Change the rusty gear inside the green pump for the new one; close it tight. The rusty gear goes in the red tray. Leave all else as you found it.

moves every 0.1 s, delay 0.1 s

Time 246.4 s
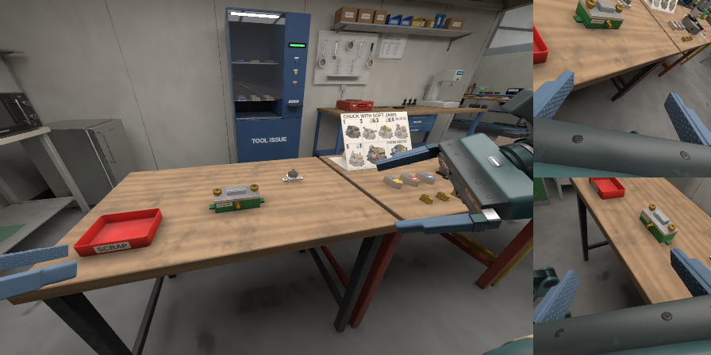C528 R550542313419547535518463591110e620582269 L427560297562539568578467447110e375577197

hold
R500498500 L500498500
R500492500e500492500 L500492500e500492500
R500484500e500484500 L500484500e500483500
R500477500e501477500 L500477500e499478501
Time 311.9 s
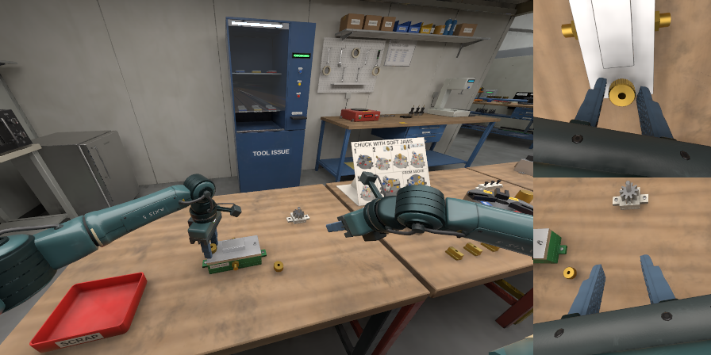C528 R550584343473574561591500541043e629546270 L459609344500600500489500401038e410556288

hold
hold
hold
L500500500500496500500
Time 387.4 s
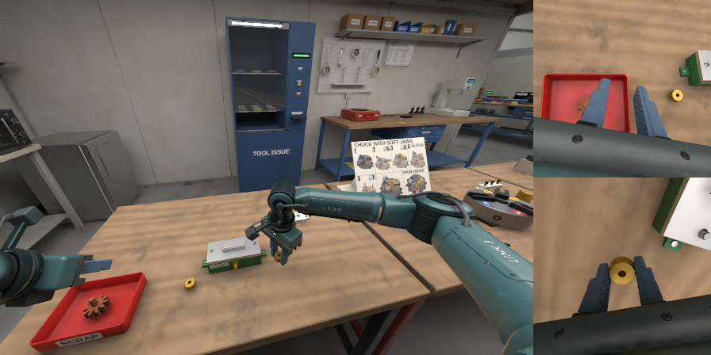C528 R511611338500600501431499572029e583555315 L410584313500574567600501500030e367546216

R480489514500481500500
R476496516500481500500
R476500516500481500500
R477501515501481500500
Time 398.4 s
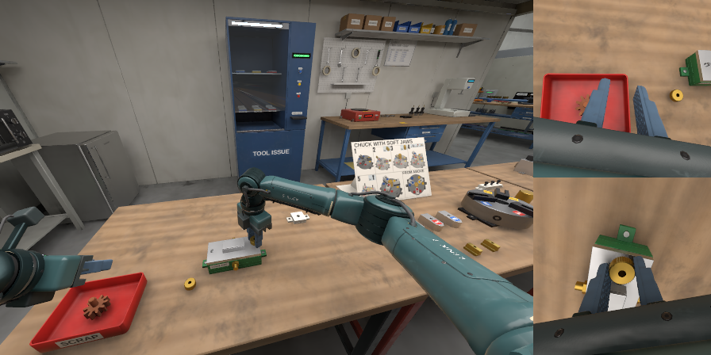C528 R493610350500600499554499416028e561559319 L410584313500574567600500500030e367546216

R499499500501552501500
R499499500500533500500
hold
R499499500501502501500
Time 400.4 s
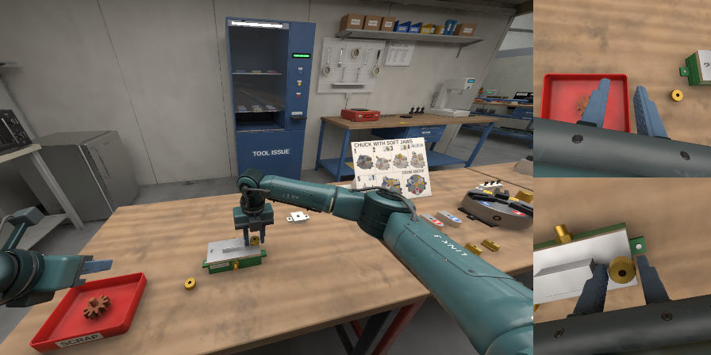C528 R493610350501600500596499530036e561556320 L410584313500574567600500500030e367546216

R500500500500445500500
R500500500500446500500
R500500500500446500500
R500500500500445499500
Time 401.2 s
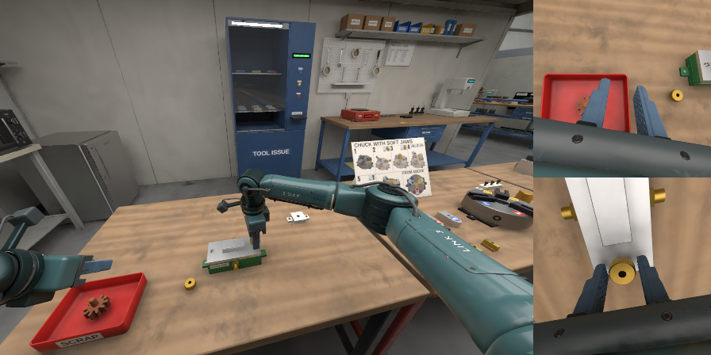C528 R493610350500600500464500593036e561553320 L410584313500574567600500500030e367546216

R500500500500445500500
R500500500500445499500
R500500500500445499500
R500500500500445500500
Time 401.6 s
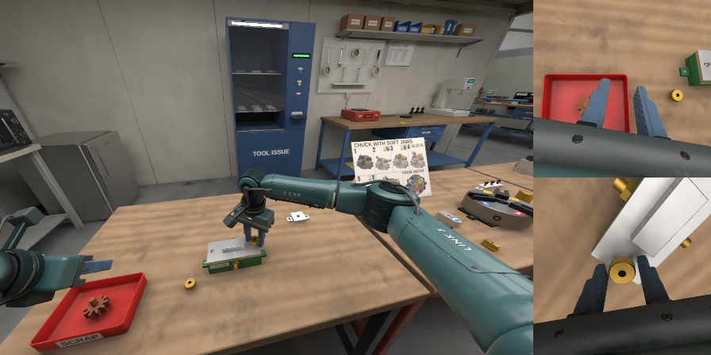C528 R493610351500600500407500538036e562552320 L410584313500574567600501500030e367546216

R501500500500446500500
R500500500500446499500
R500500500500445499500
R500500500500448500464
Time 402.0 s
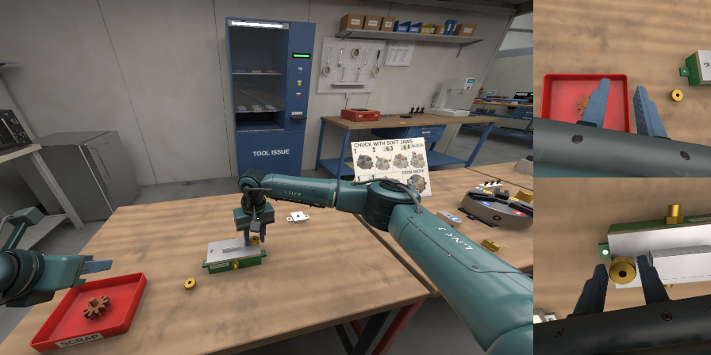C528 R493610351500600500409500459036e562551320 L410584313500574567600501500030e367546216

R500500500500465500500
R500500500500484500500
R500500500500495500500
hold
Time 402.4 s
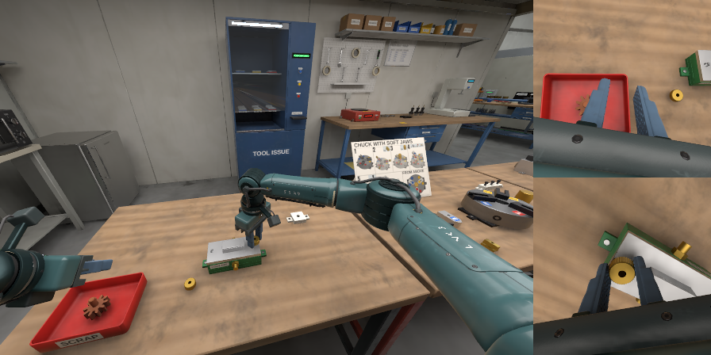C528 R493610350499600500443500418028e562550320 L410584313500574567600500500030e367546216

hold
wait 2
R500500500500523500500
R500500500500546500500
R500500500500555500500
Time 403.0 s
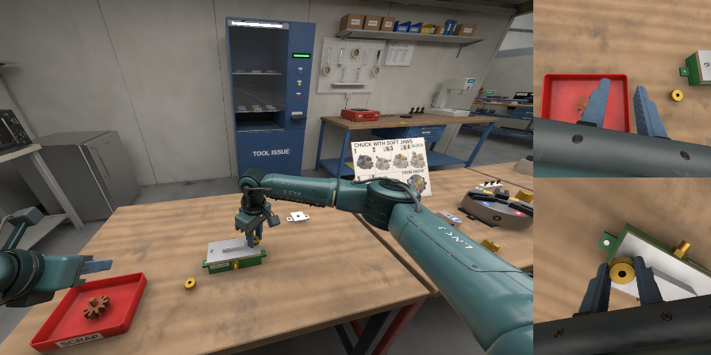C528 R493610350500600500433500426028e562551320 L410584313500574567600500500030e367546216

R500500500500555500500
R500500500500555501500
R500500500500556501500
R500500500500556501500
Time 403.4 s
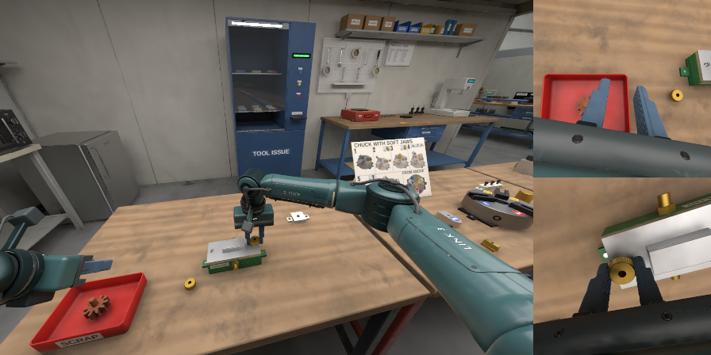C528 R493610350500600500400500498028e562551320 L410584313500574567600500500030e367546216

R500500500500556501500
R500500500500556501500
R500500500500556501500
R500500500501555501500
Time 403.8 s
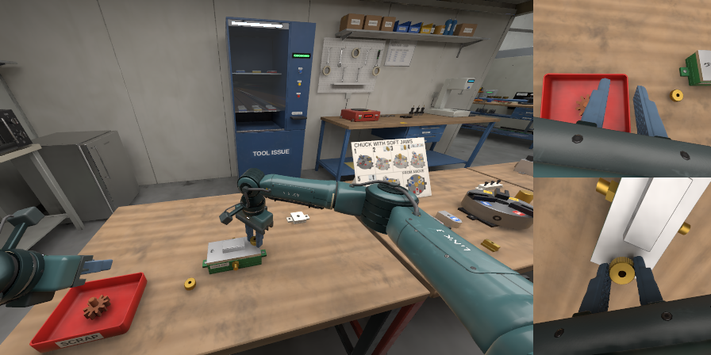C528 R493610350500600500432500573028e561552320 L410584313500574567600500500030e367546216

R500500500501555501500
R500500500501556501500
R500500500501556500500
R500500500501556500500
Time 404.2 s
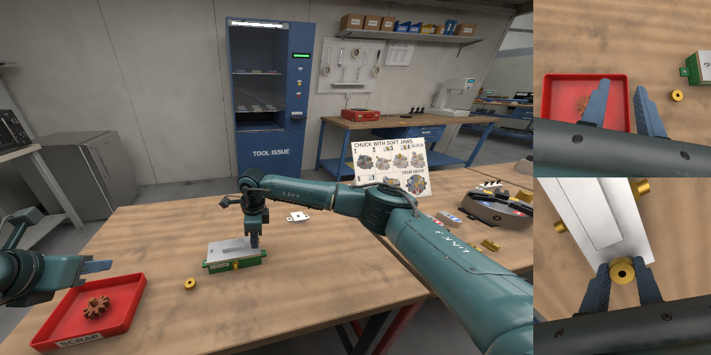C528 R493610350500600500508500600028e561554320 L410584313500574567600500500030e367546216

R500500500501556500500
R500500500501555500500
R500500500501555500500
R500500500501556500500
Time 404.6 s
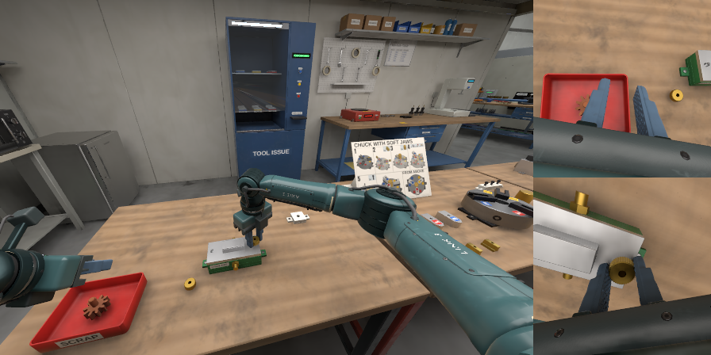C528 R493610350500600499579500562028e561555320 L410584313500574567600500500030e367546216

R500500500501556500500
R500499500501556500500
R500499500500556500500
R500499500500555501500
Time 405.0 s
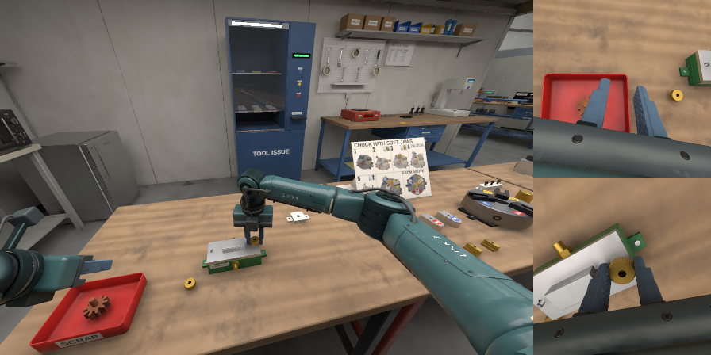C528 R493610351500600499599499483028e561557319 L410584313500574567600500500030e367546216

R499499500501555500500
R499499500500556500500
R499499500500556501500
R499499500501556501500
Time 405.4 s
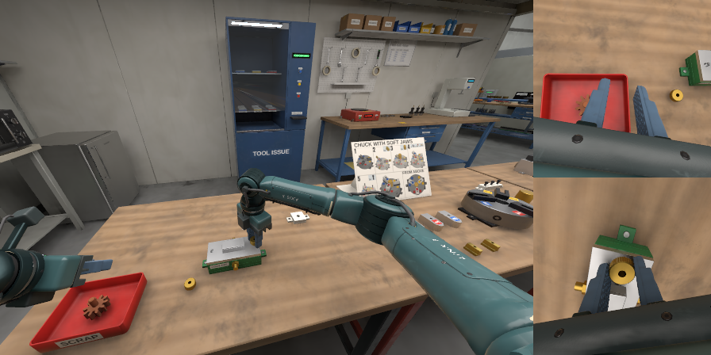C528 R493610350500600499554499416028e560559319 L410584313500574567600501500030e367546216

R499499500501552501500
R499499500501532501500
R499499500501512501500
hold
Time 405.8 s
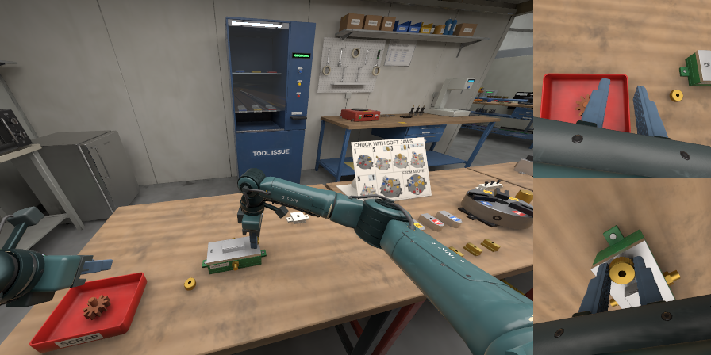C528 R493610350500600499488499401028e560561318 L410584313500574567600501500030e367546216

hold
R499499500500496500510
R499499500500490500508
R499499500501473500500
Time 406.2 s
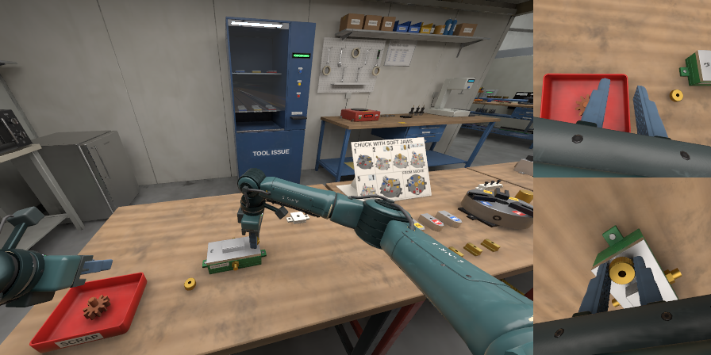C528 R493610350500600499488499401030e560561318 L410584313500574567600501500030e367546216

R501501500501456500500
R501501500500447500500
R501500500500446500500
R500500500500446500500
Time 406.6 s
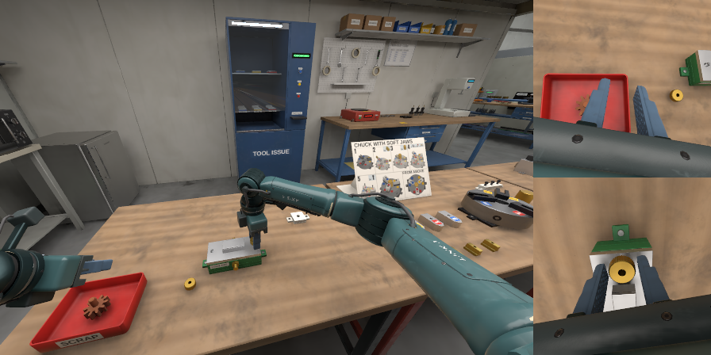C528 R493610350500600500544500410036e561559319 L410584313500574567600501500030e367546216

R500500500500445499500
R500500500500445499500
R500500500500445500500
R501500500500446500500
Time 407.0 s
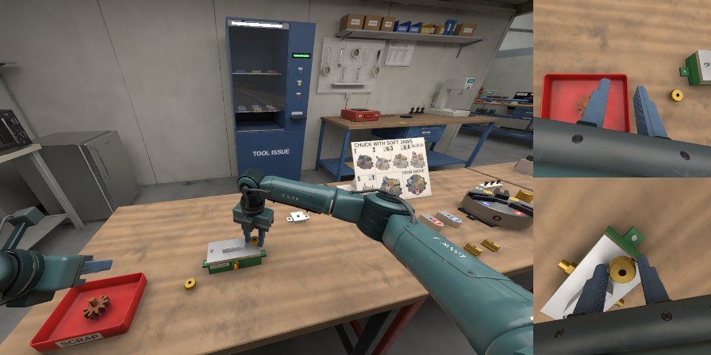C528 R492610350500600500595500470036e561557319 L410584313500574567600500500030e367546216

R501500500500446499500
R500500500500445499500
R499500500500445500500
R500500500500445500500
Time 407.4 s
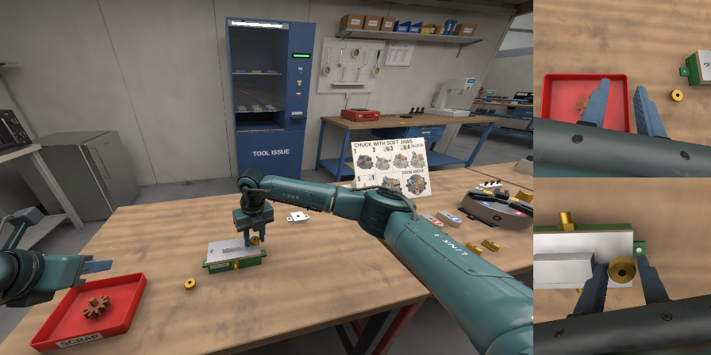C528 R493610350501600500587499549036e561555320 L410584313500574567600500500030e367546216

R501500500500446500500
R500500500500446500500
R500500500500445500500
R500500500500445499500
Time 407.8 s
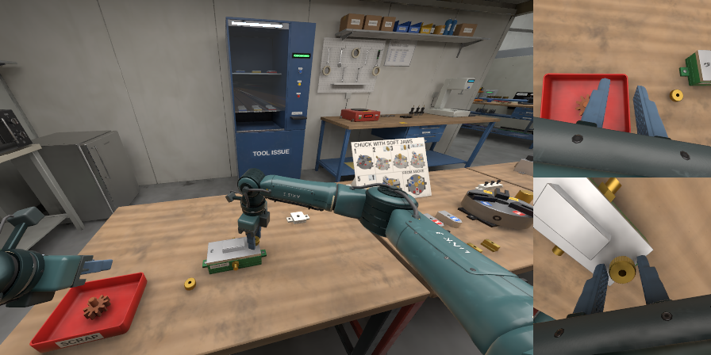C528 R493610350500600500524500597036e561554320 L410584313500574567600500500030e367546216

R500500501500445499500
R500500500500445500500
R500500500500446500500
R500500500500446500500
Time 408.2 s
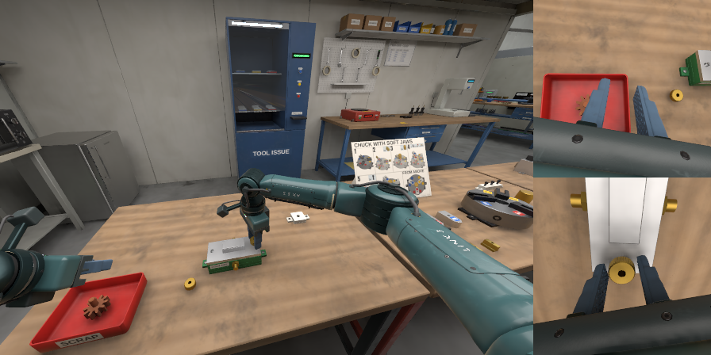C528 R493610351500600501445500584036e562553320 L410584313500574567600500500030e367546216

R499500500500445499500
R500500500500445499500
R500500500500446500500
R501500500500446500500
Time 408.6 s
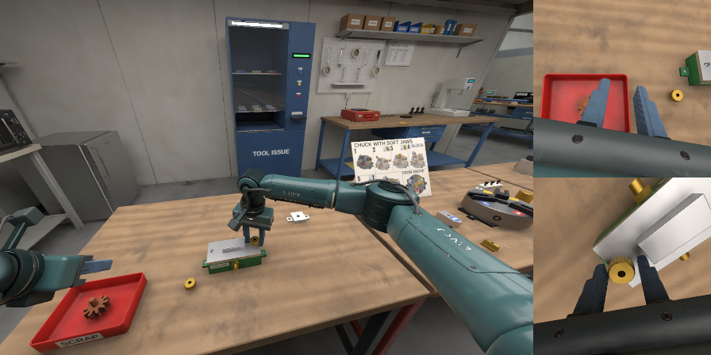C528 R492610350500600500402500517036e561552320 L410584313500574567600500500030e367546216

R500500500500445499500
R500500500500445499500
R499500500500449500464
R500500500500465500500
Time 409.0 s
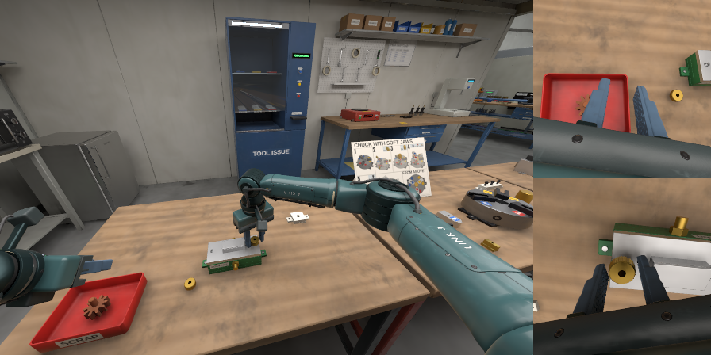C528 R493610350500600500420500440036e561551320 L410584313500574567600500500030e367546216

R500500500500483500500
hold
R500500500500499500500
hold
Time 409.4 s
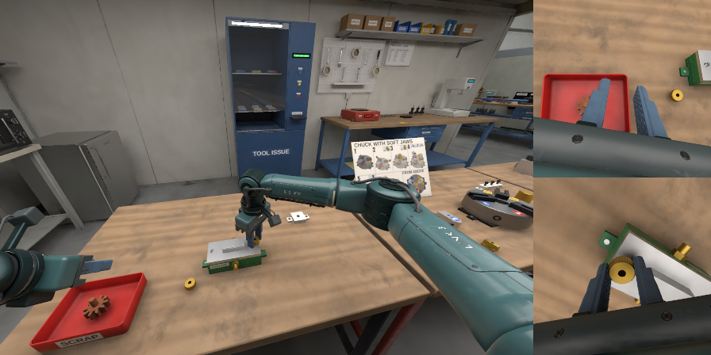C528 R493610351499600500444500417028e562550320 L410584313500574567600500500030e367546216

hold
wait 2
R500500500500523500500
R500500500500546500500
R500500500500555500500
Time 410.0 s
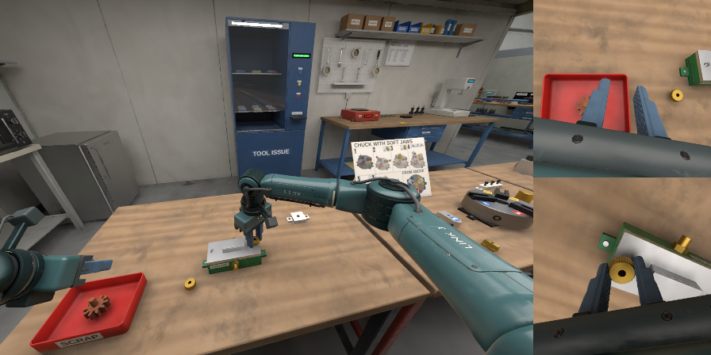C528 R493610351500600500426500432028e562551320 L410584313500574567600500500030e367546216

R500500500500555500500
R500500500500556501500
R500500500500556501500
R500500500500556501500
